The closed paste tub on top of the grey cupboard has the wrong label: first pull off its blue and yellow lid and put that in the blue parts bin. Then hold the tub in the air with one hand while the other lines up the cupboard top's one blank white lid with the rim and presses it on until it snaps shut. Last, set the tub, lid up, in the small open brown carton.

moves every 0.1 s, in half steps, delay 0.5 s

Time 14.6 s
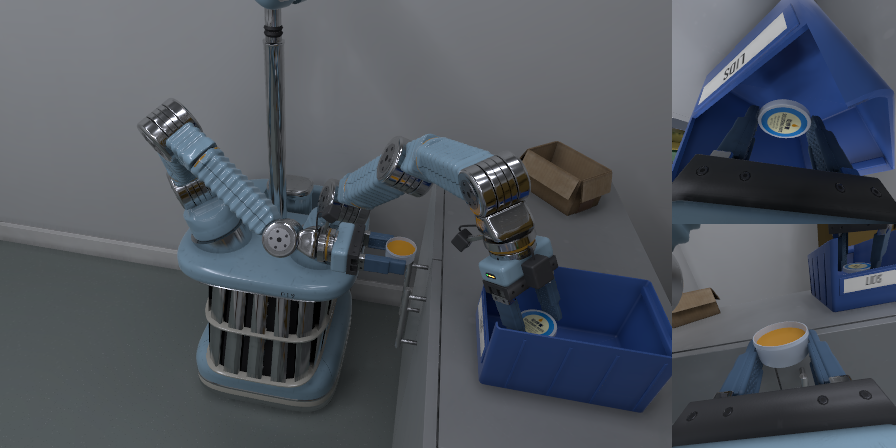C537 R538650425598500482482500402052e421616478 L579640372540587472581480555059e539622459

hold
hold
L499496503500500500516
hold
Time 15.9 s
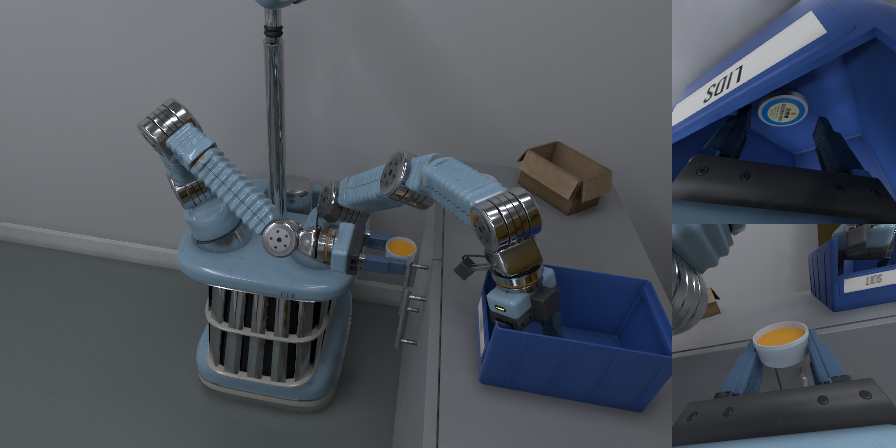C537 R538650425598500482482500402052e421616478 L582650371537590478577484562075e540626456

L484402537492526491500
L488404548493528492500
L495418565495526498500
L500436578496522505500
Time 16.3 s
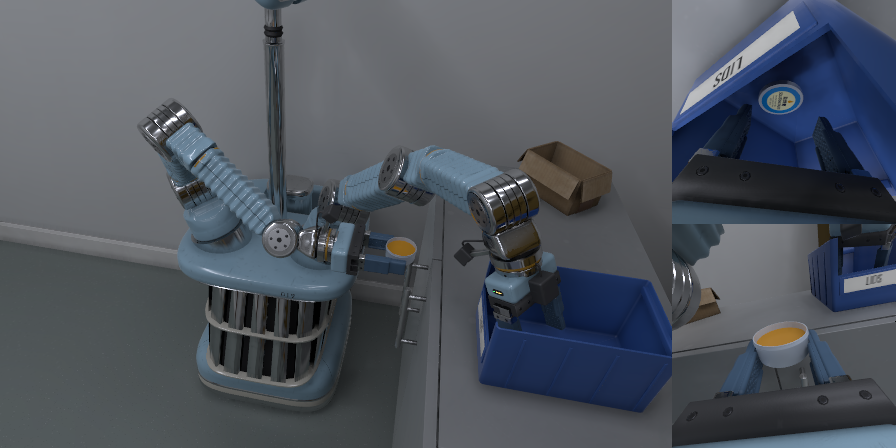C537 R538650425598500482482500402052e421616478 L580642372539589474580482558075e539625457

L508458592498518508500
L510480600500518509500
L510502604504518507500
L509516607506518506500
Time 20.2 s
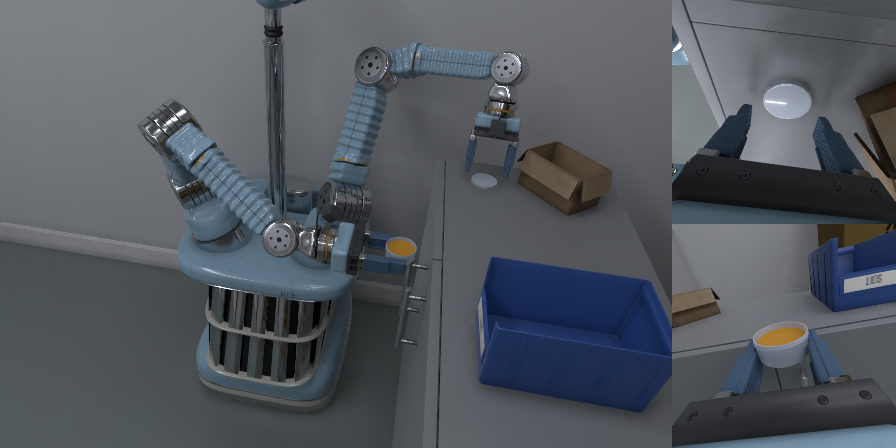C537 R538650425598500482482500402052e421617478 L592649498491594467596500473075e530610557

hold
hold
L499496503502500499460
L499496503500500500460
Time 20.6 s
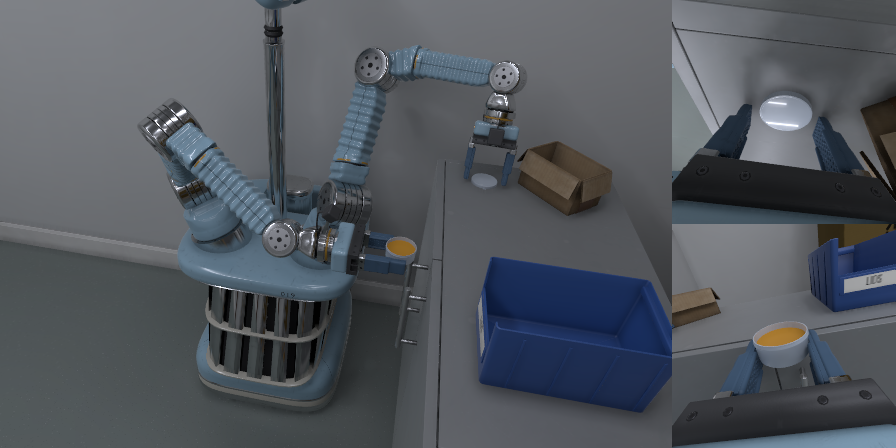C537 R538650425598500482482500402052e421617478 L592653498491594467596500473075e530611558

L498496501500500500460
L498496501500500500490
L498496501500500500490
L498490501500500500490
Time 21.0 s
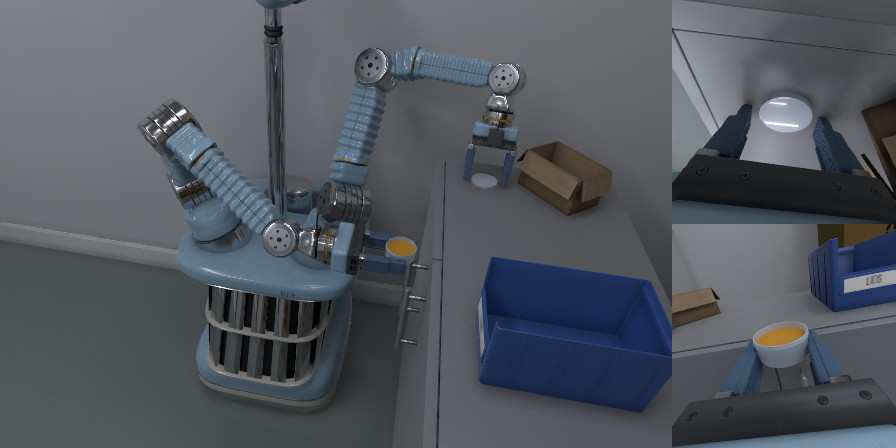C537 R538650425598500482482500402052e421617478 L592653498491594467596500473075e529611558

L496484497
L488476486
L476472474
L463472454501498502500
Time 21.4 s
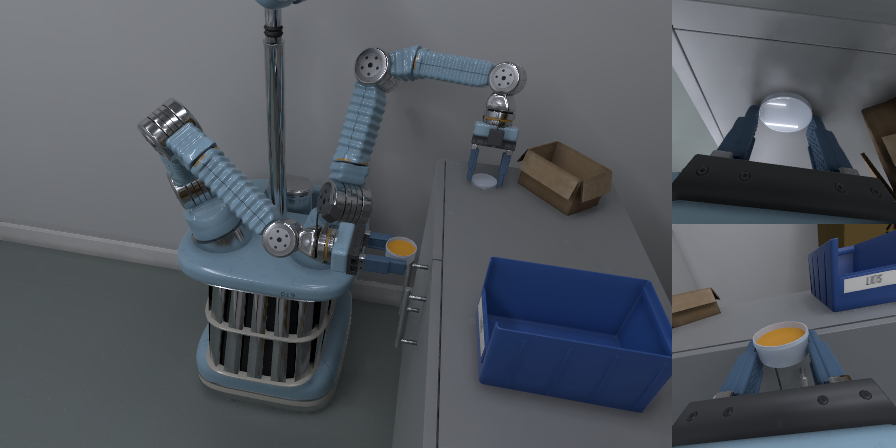C537 R538650425598500482482500402052e421617478 L592653498491594467596500473059e529611558

L451474438499498503500
L442478425499498503500
L437480421499498503500
L434482418499498503500
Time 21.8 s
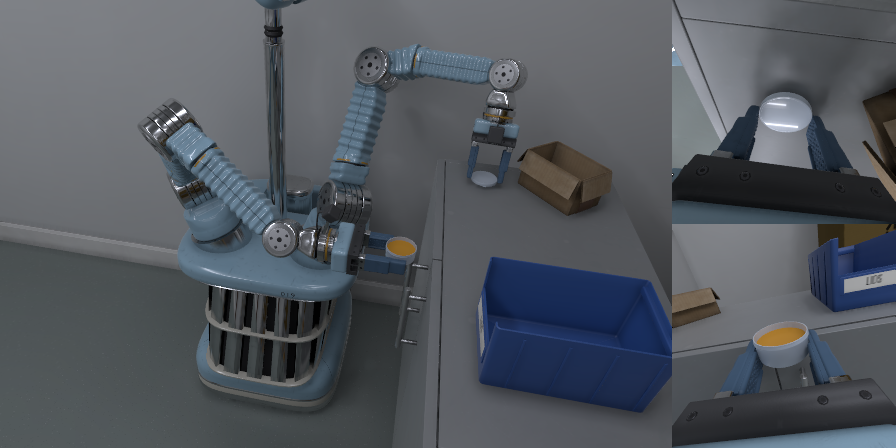C537 R538650425598500482482500402052e421617478 L590649496491594467596500473059e529610556

L435484417499496503500
L435484417499496503500
L434482415
L434482415497498504500
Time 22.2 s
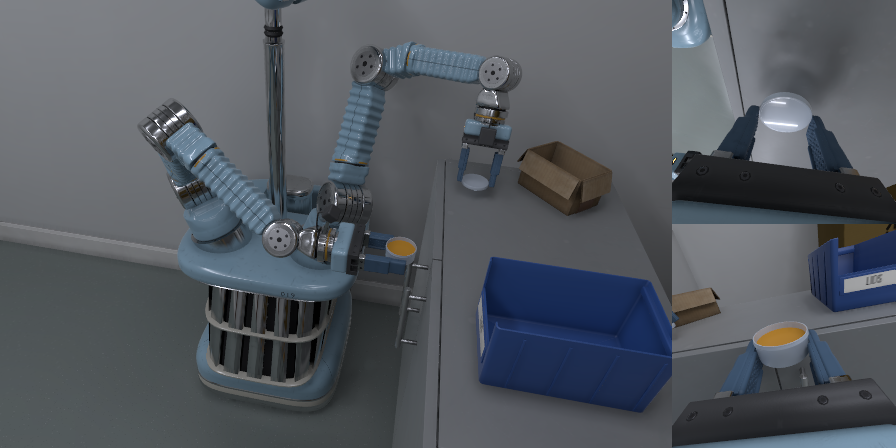C537 R538650425598500482482500402052e421617478 L581646483490594468597501475059e527608554

L435482417
L435482417499498503500
L434482415499498503500
L434484415499496503500
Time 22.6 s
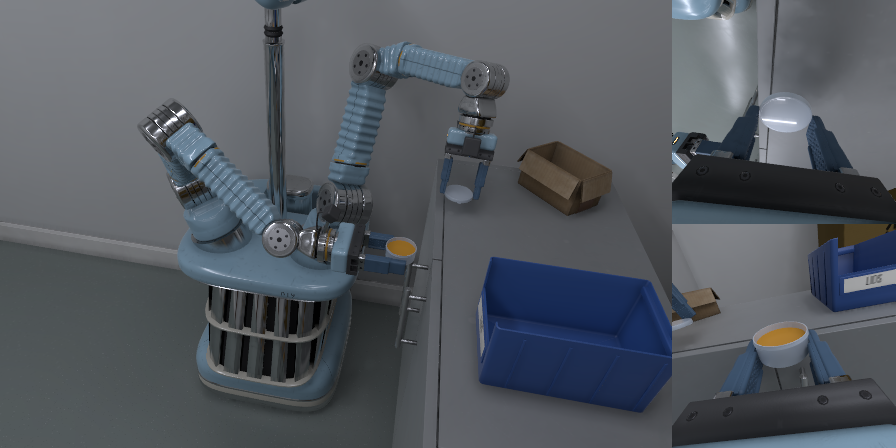C537 R538650425598500482482500402052e421617478 L566643464490594468597503477059e527604547

L435482417497496504500
L437484421499498503500
L442488425499498503500
L450496436499498503500
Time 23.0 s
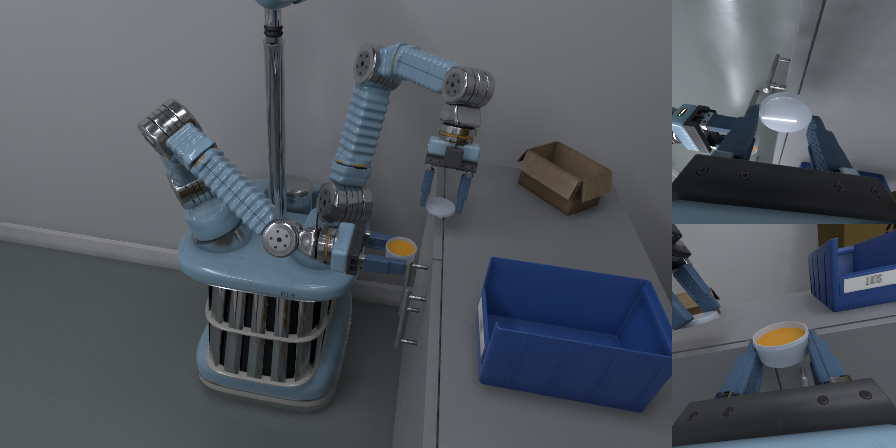C537 R538650425598500482482500402052e421617478 L553640447489594468598505479059e529602538

L462502453
L475506472
L489506488498500501500
hold
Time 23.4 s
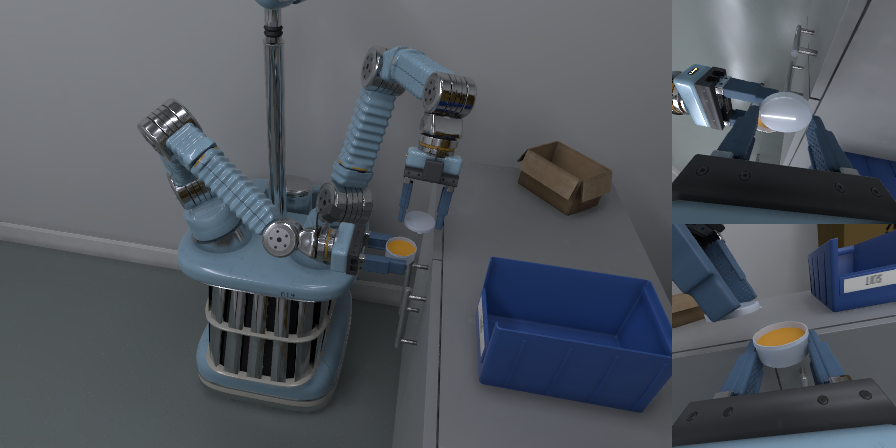C537 R538650425598500482482500402052e421617478 L541638431488594468598506481059e532600526

L498500501
hold
hold
hold
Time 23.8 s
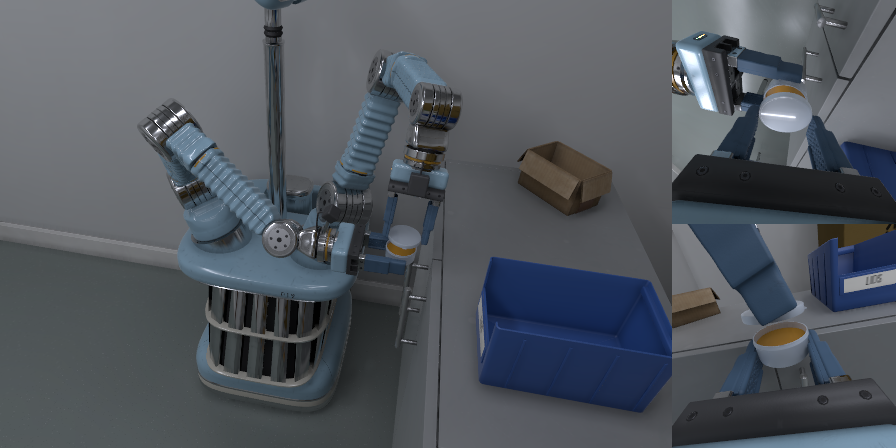C537 R538650425598500482482500402052e421617478 L535639424487594468598507481059e534600521

L499502503
L499510503
L501512502
L501508502
L499506503
hold
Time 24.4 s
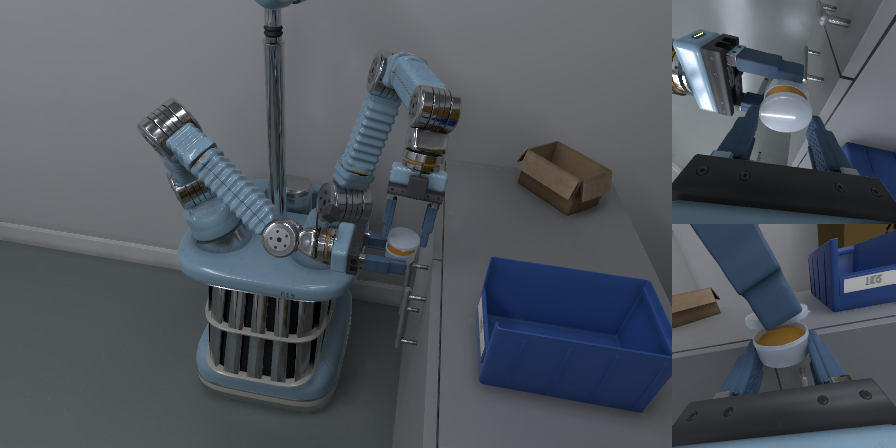C537 R538650425598500482482500402052e421617478 L535639424487594468598508481059e534600521

L497500502
L495498503
L490498503
L490496503499500498500
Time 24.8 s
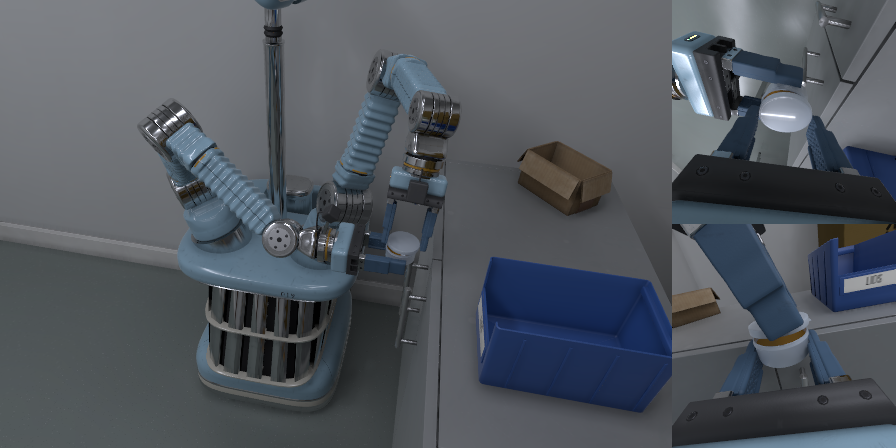C537 R538650425598500482482500402052e421617478 L535642424487594468598508481059e534600521

L493498504499500494500
L495498503498500492500
L495500503499500489500
L497500502499500489500e489496504
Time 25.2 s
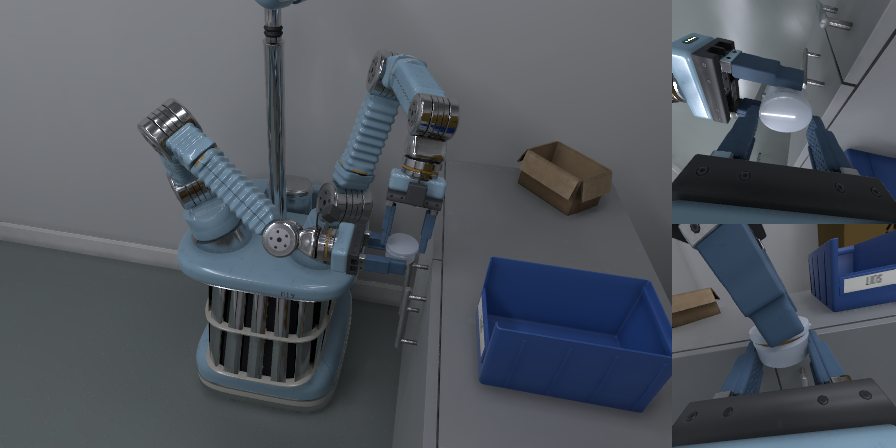C537 R538650425598500482482500402052e421617478 L535643424487594468598508481059e534600522

L499500503
L501502502
L501508502
L501512502
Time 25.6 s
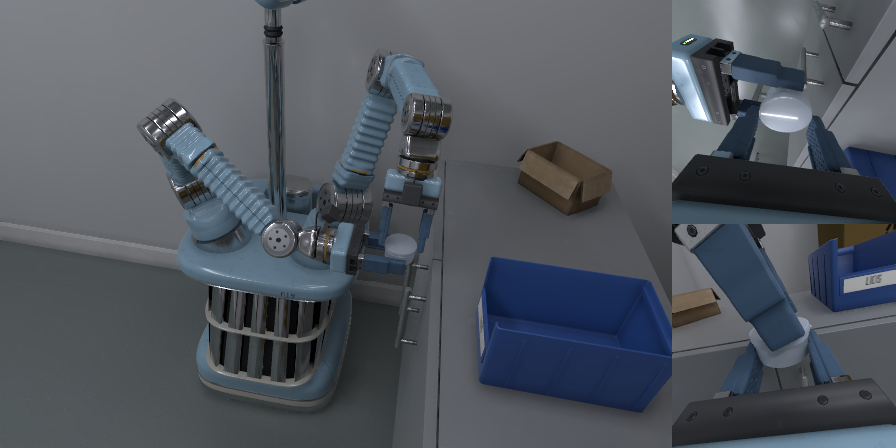C537 R538650425598500482482500402052e420617478 L534643424491594467598502482059e533600523

L499516503
L499522503
L499522503
L499522503
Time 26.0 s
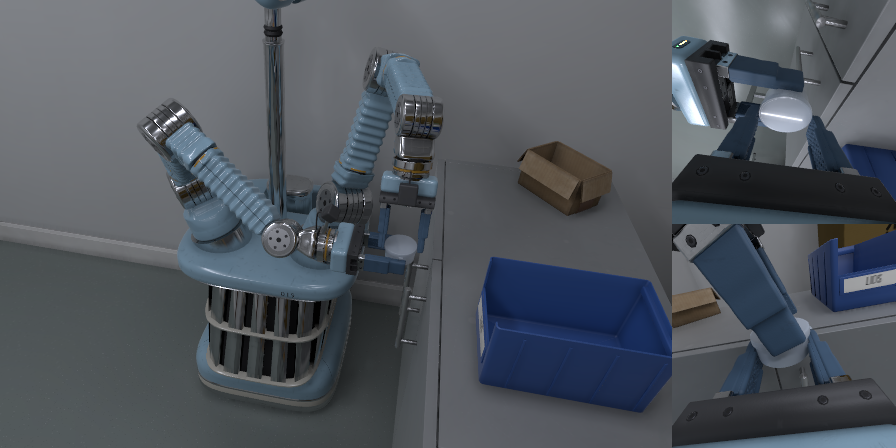C537 R538650425598500482482500402052e421617478 L535644424495594466598499482059e532599523

hold
L501516502
L499506503
L499498503
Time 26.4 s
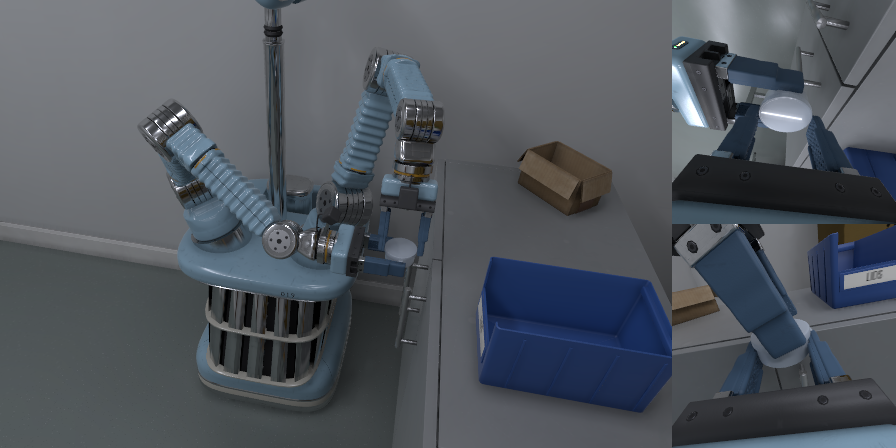C537 R538652425598501482482500402052e421617478 L535646424495594465598499482059e532599524

L498492501
L498488501
L498488501
L498490501
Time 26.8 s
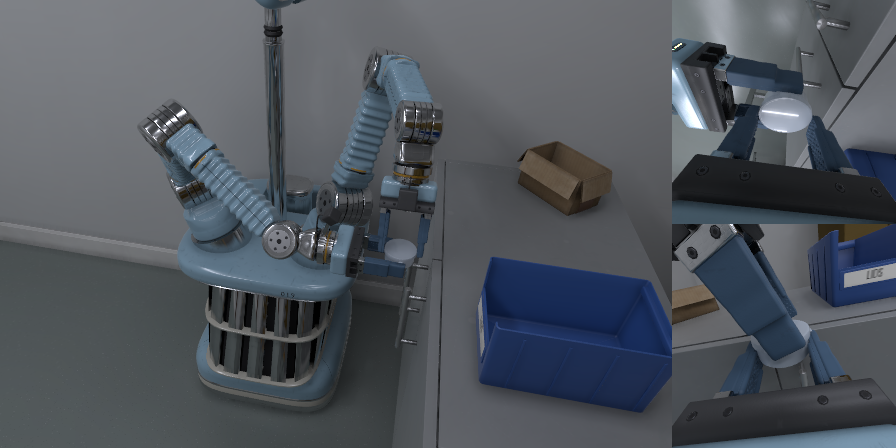C537 R538652425598502482482500402052e421617478 L535646424495594465598499481059e532599524

L498492501
hold
hold
R498506501500500500527
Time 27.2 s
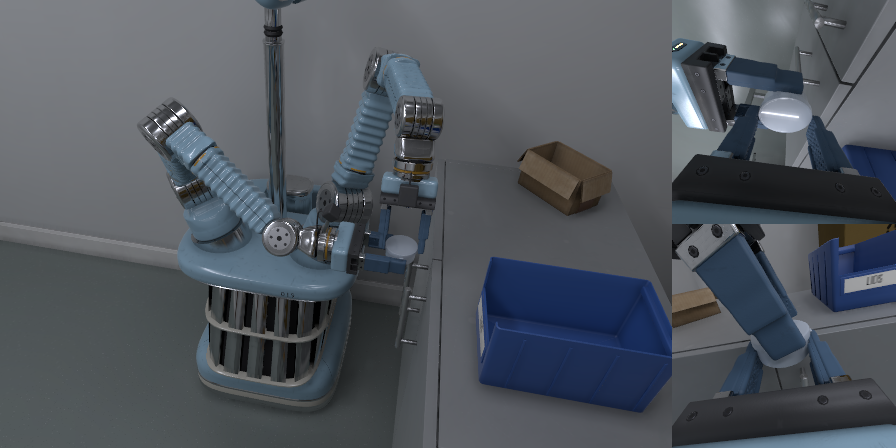C537 R538649425598501482482500402052e421616478 L535644424496594466598498481059e532599523

hold
hold
R497502502
hold
hold
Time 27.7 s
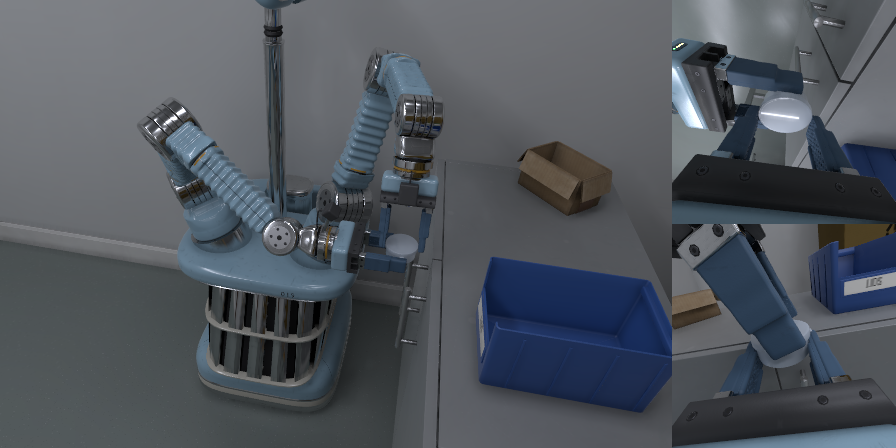C537 R538649425598500482482500402052e421616478 L535644424496594466598498481059e532599523

R497498502 L499490503
R492498502 L499480503
R486498503 L504468507
R478498506 L512456514
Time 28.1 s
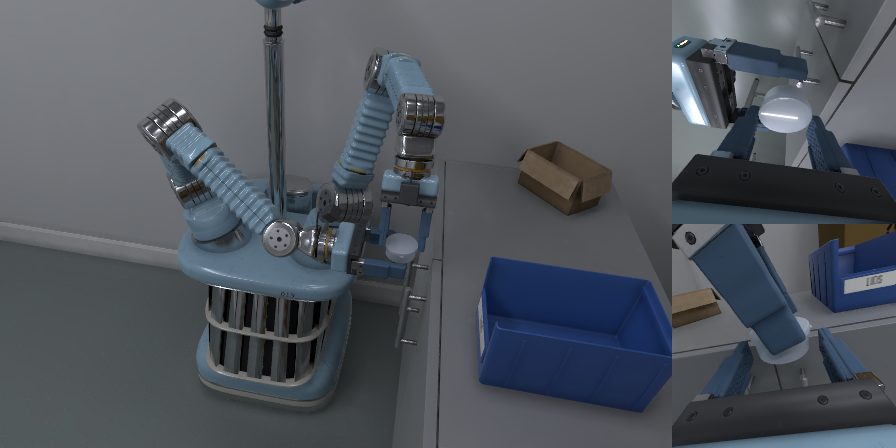C537 R538650425598500482482500402079e421616478 L535643424495594466598499482059e532599523

R470496508 L528450526499502498500
R462496510 L547450538501504497500
R462496510 L563458552501504497500
R465496508 L576466563501504497500
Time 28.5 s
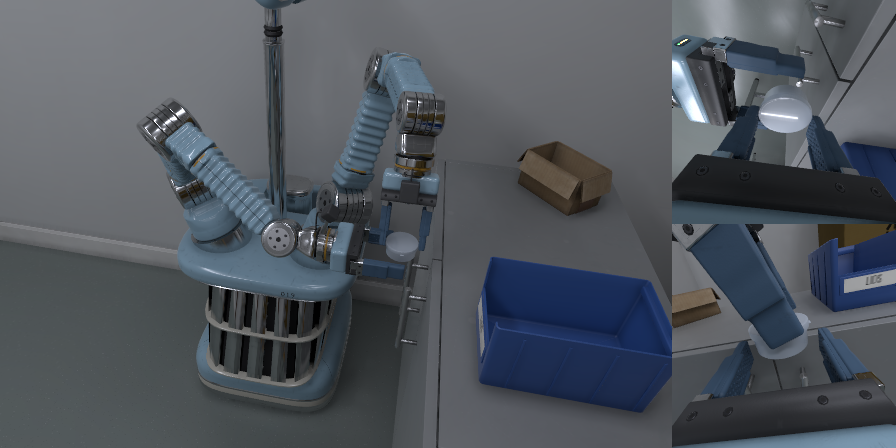C537 R538650426598500482482500402079e420616478 L535642424495594466598499482059e532599523

R473498506 L585472569501506497500
R481496504 L590474571501506497500
R488498502 L590476571501506497500
L588474572502506495500
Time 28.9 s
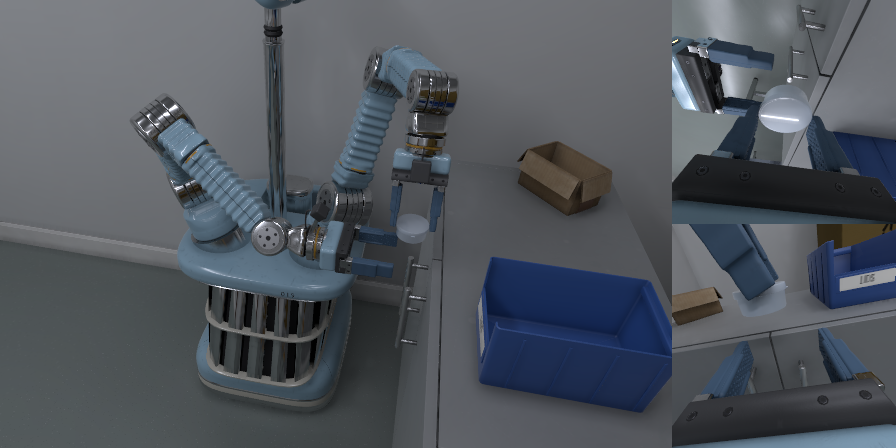C537 R531650427598500482482500402079e415614481 L542632429495594466598498480059e532600526

L587474570502506495500
R499496503 L588474572503506496500
L590476571501506497500
L589476569503504496500
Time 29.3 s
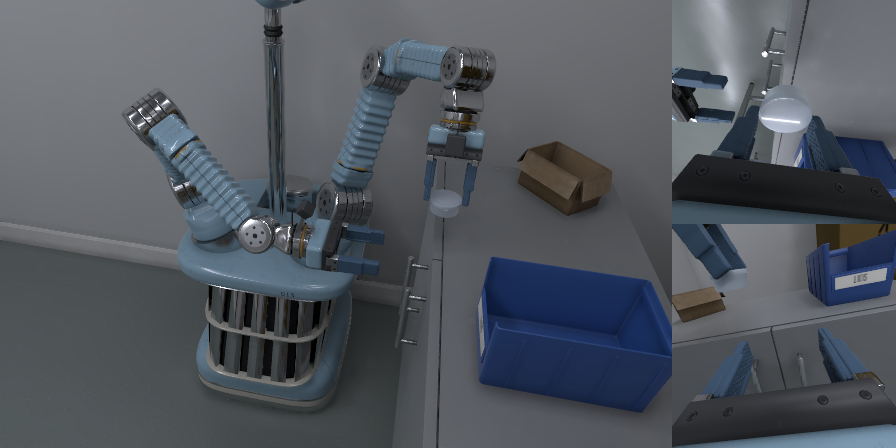C537 R526650428598500482482500402079e412613482 L560627443495594466597497476059e532600531

L590478571502506495500
L590484571502510492500
L593490567500514488500
L596498565502518483500
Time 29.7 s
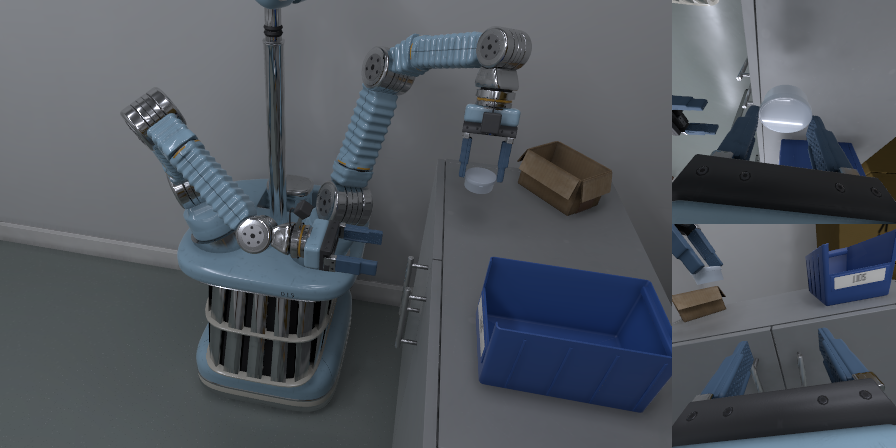C537 R526650428598500482482500402079e412613482 L578622457495594467596495471059e535601531

L595504564503522480500e531506453
L598508564502526478500e535510439
L593512560500526479500e541516418
L581514551501522481500e553526402
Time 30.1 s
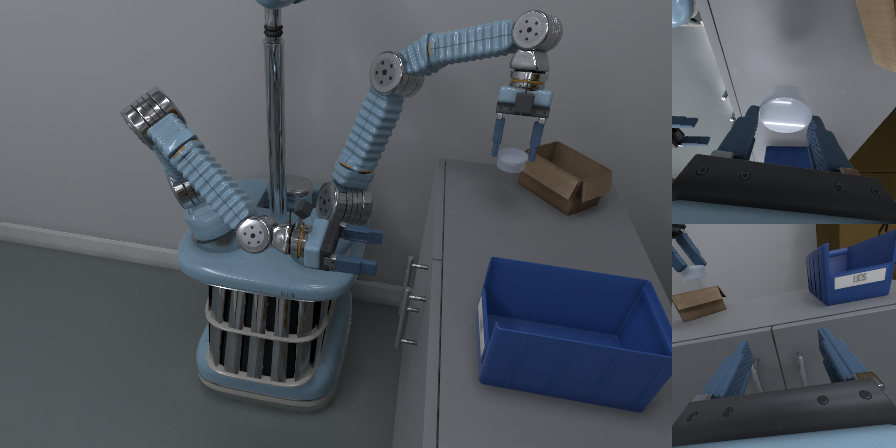C537 R526650428598500482482500402079e412613482 L594619469496595468594493467059e538602527

L572516542503520485500e568542409
L556526531503518494500e572548444
L543542524504516503500e566542486
L526552513504514511500e546530509
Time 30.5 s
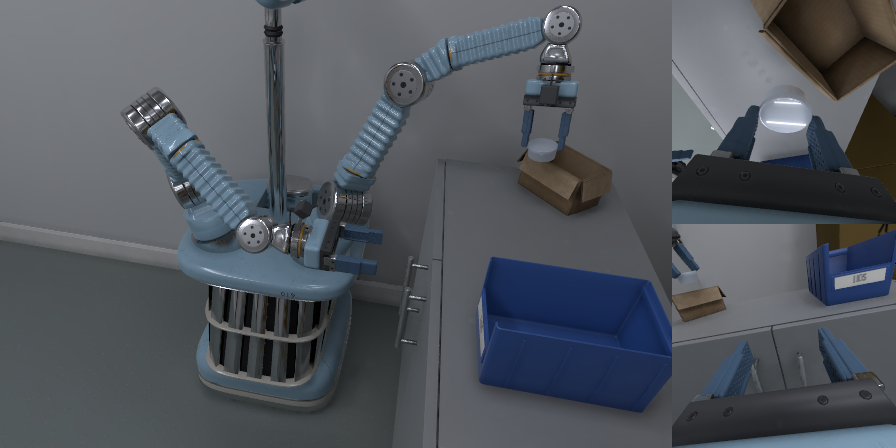C537 R526650428598500482482500402079e412613482 L613620481502595468587483453059e545603518

L513558507505512518500e535522517
L506560499505510520500e528518514
L503562496505510520500e524520507
L500556496505508518500e519518501
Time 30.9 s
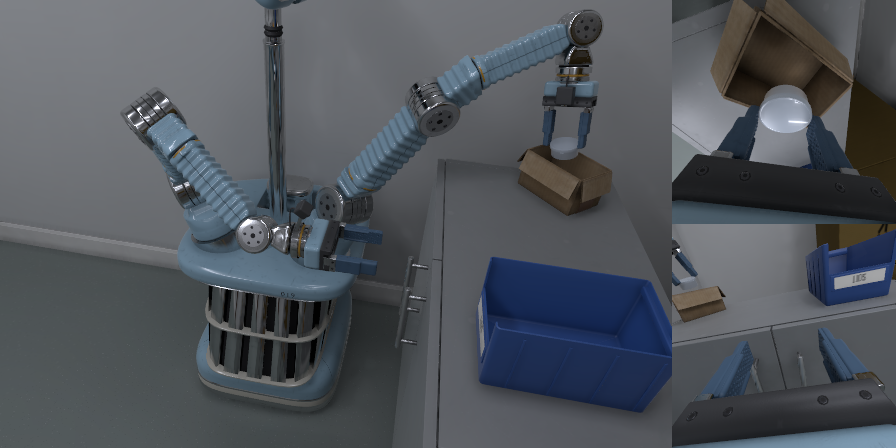C537 R526650428598500482482500402079e412613482 L629625490505595469576476439059e560612502

L498544497504506511500e511510499
L497528499501504506500
L498514501
L498506501
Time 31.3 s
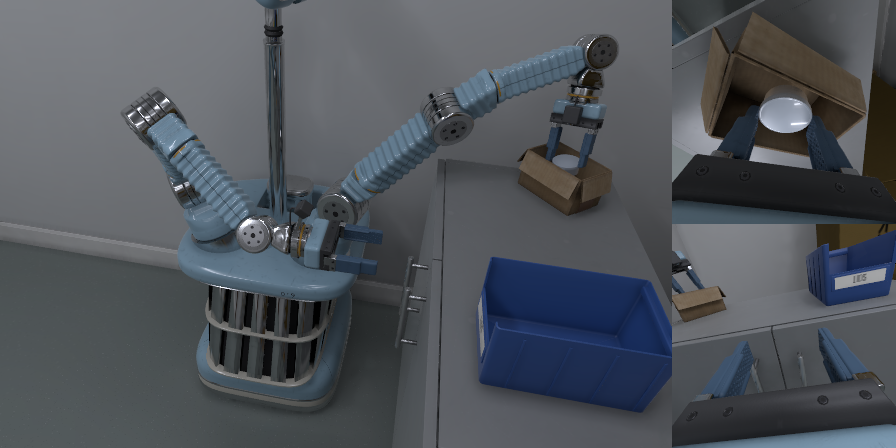C537 R526650428598500482482500402079e412613482 L632638491491596472573487433059e566616505

hold
hold
hold
L498498501500500500512
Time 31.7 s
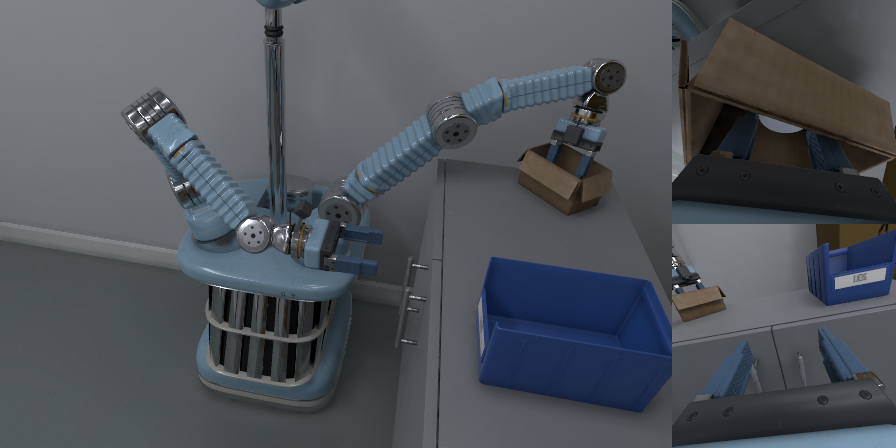C537 R526650428598500482482500402079e412613482 L632646490482595475571494429059e567617504

hold
hold
L499496503
L499492503
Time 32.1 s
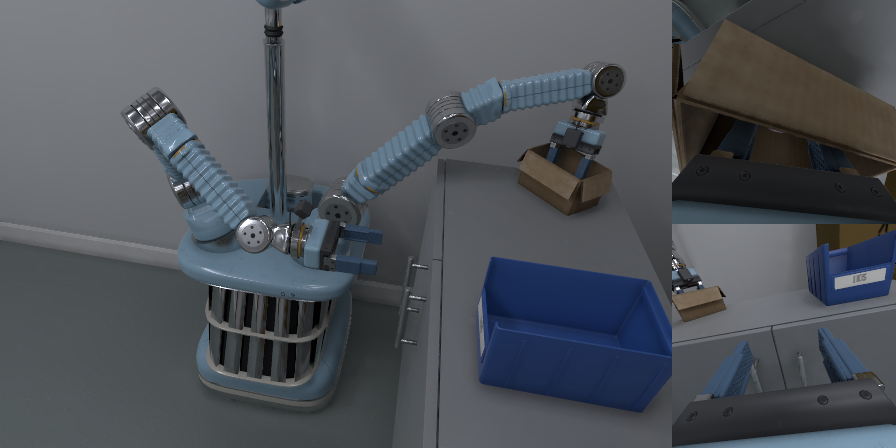C537 R526650428598500482482500402079e412613482 L632647490482595475571494429059e566617504

L499486503499498498500
L500472504499498494500
L503452505496498489500
L504434507495496482500
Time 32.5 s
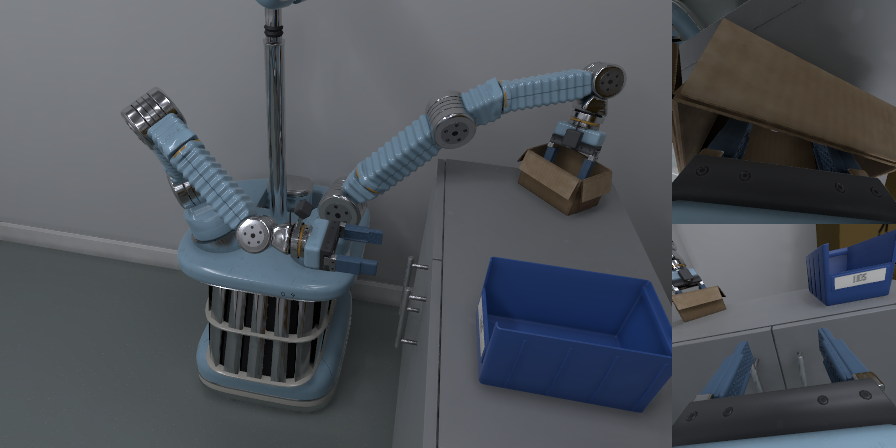C537 R526650428598500482482500402079e412613482 L632647490482595475571495429071e566617504

L498422513494492476500
L483418514493492474500
L460426518492490477500
L439442518493490483523
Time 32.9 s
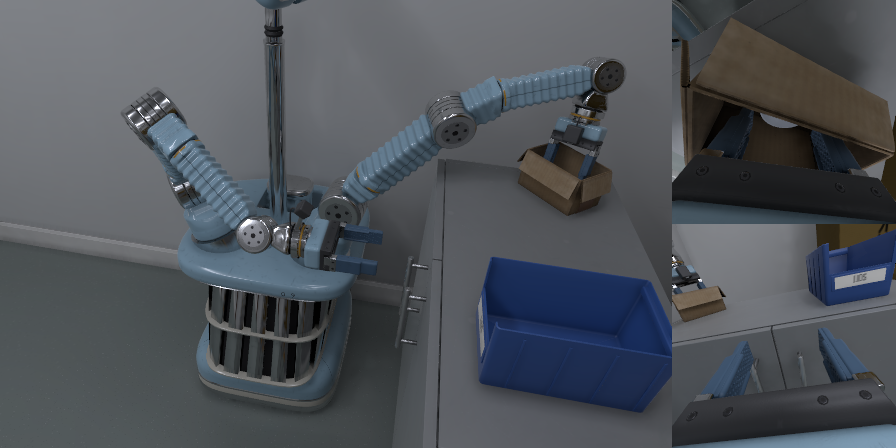C537 R526650428598500482482500402079e412613482 L632642490486595474571491430071e566617505

L426460516496492489500
L429474512501494493500
L445484508
L464490506
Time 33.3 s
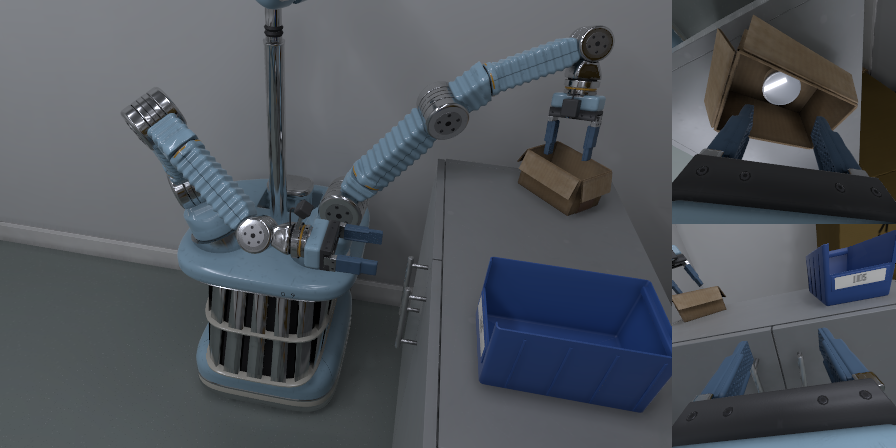C537 R526650428598500482482500402079e412613482 L631629492501595469572478434071e562613507

L484496504500500500500
hold
hold
hold
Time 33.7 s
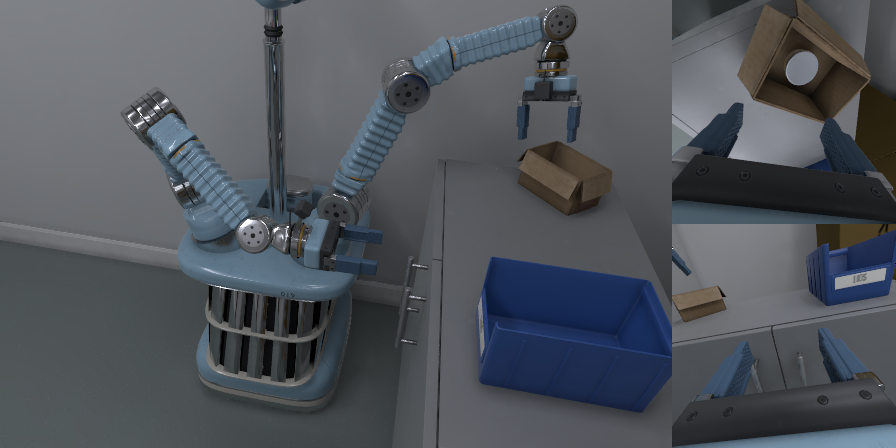C537 R526650428598500482482500402079e412613482 L617622495510594468573471439094e541601513

hold
hold
hold
hold
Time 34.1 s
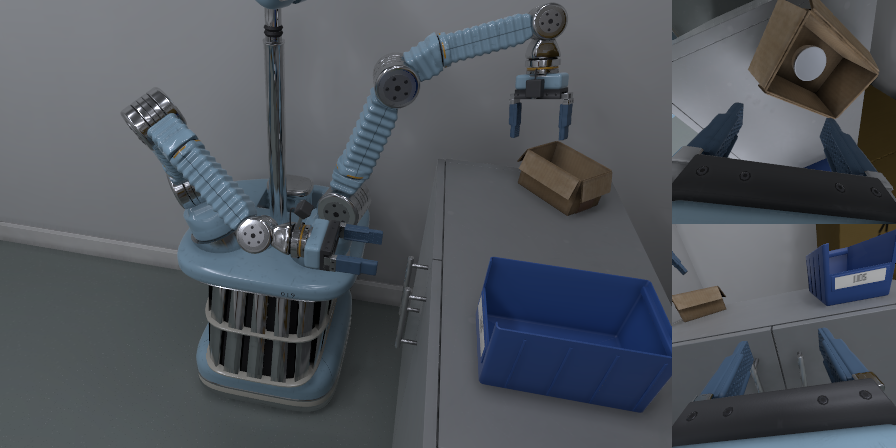C537 R526650428598500482482500402079e412613482 L614622495511594468574471439094e535600515

hold
hold
hold
hold
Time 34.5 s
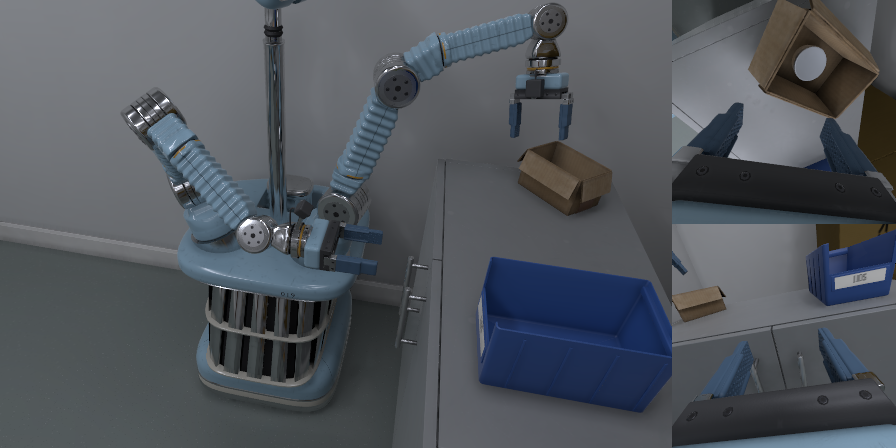C537 R526650428598500482482500402079e412613482 L614622495511594468574471439094e535600515

hold
hold
hold
hold
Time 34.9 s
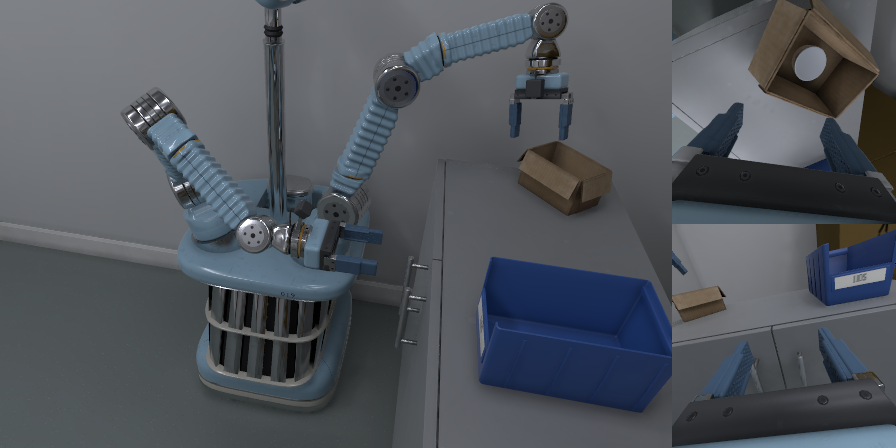C537 R526650428598500482482500402079e412613482 L614622495511594468574471439094e536600515

done
